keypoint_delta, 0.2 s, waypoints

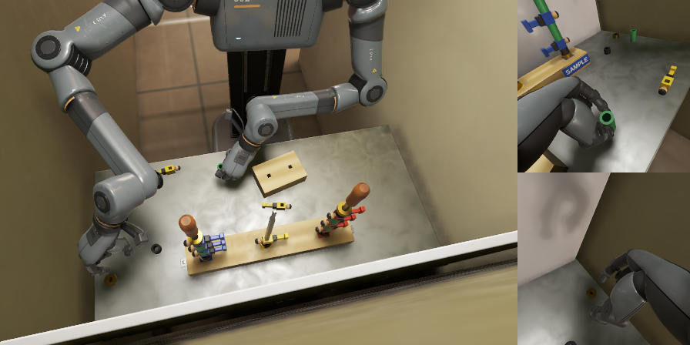R -307 778 117, 10 99 -10, -83 3 -55, 26, tips 17 17 123, 26 75 125, 6 43 74, -13 40 67. L -75 902 414, -36 91 19, 30 -8 95, 6, tips 15 -31 123, 25 -62 124, 6 -44 72, -13 -40 64. Camera 949, 4 91 41, 100 -4 0

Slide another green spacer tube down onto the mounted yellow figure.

R500500500504500502496500497t500499500i500500500m500500500r500500500 L508472494496501491501500502t503486496i499515495m500500498r500500498
